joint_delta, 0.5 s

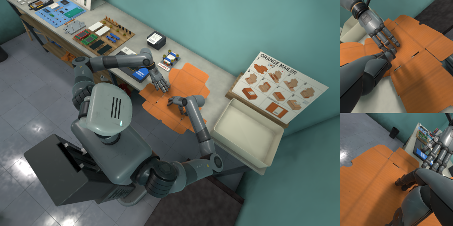R joints 49 36 -56 101 84 -64 -37, 490 38 818, -4 2 -100, -13 99 2, 96, tips 17 -13 122, 29 105 124, 6 105 125, -18 107 121. L joints 24 71 -28 112 95 -71 -47, 500 267 857, -1 12 -99, -16 98 12, 28, tips 59 -103 74, 33 -144 96, 6 -152 102, -22 -143 99. Torso joints 614. Base. Camera 40 -229 1775, 37 25 -89, 71 -70 10

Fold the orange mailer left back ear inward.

R505496491496492493510500t500500500i500502500m500499501r500500500 L455504525494525529463499t500500500i500501500m500500499r500498497 B500500500
